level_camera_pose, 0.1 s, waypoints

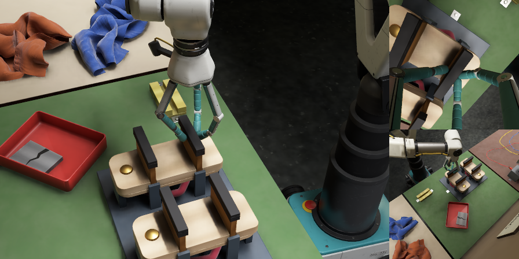R 1 787 817, 2 100 -2, 92 -1 40, 17, tips 0 -18 197, 5 12 196, -8 12 196. Camera 922, 1 69 73, 100 -1 0
R500697454502600498592499540017t500500500i500500500m500500500

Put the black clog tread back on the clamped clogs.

R502684457502600498592499540073t500471502i534511503m470511503
